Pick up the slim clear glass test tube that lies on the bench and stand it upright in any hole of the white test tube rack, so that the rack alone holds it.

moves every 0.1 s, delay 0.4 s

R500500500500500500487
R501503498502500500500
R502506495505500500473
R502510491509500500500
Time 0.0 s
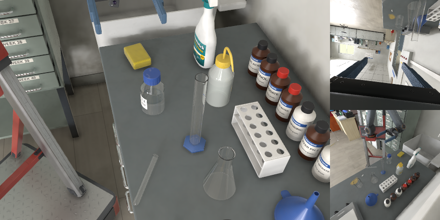C548 R483605405525507404597499525128e399530430

R503515488513499500470
R504519486516499500500
R504521485517499500487
R504521486518499499500
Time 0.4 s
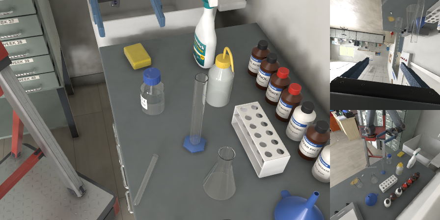C548 R483607404525512404597497525107e398530429

R503521486518500499487
R503522485518500499500
R504523486518499499486
R504523486518500499500
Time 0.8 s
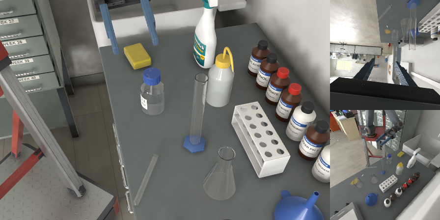C548 R485615398526534410597491525075e393527423

R504524487518501499500
R503525487518501499500
R503526487518501498500
R503527487517503498500
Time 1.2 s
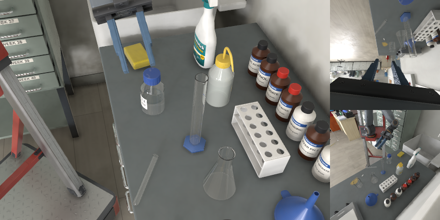C548 R487625391527556422596483521048e387525416

R502530486517504499500
R502533486517505500500
R501536485516507500500
R501538486514509502500
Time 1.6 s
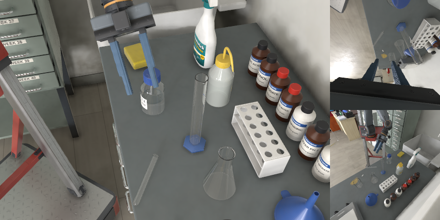C548 R488637386527574439596477513048e384524412

R500540486512511504500
R500541487511512505500
R501540488509512507500
R502536491507510509500
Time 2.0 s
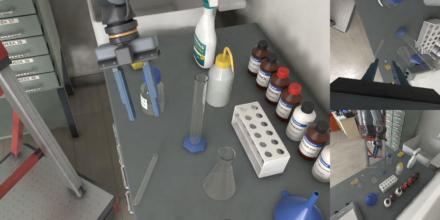C548 R489649380522586454597475500048e389525409

R503531494504508510500
R503523497502506508500
R503516499501505506500
R501509499500503504500
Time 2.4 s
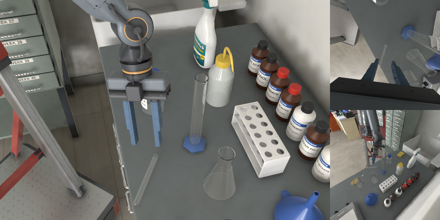C548 R490669374506594468596487477048e405530404

R501505500500501503500
hold
R500500500
hold
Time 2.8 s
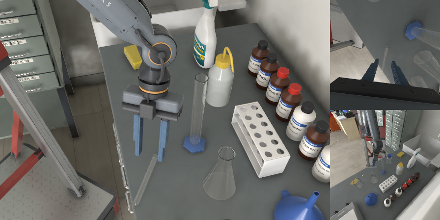C548 R491678373492595471595498469048e419538402

hold
R499507499
R499514498
R498520496
R497523495500500500490
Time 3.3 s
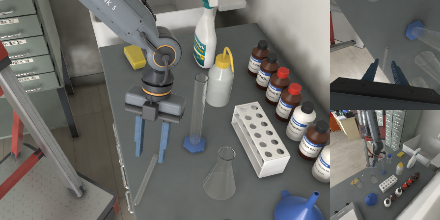C548 R491679373490595471595500468048e422539402

R498521495
R498516495500500500482
R499510497
R500506498
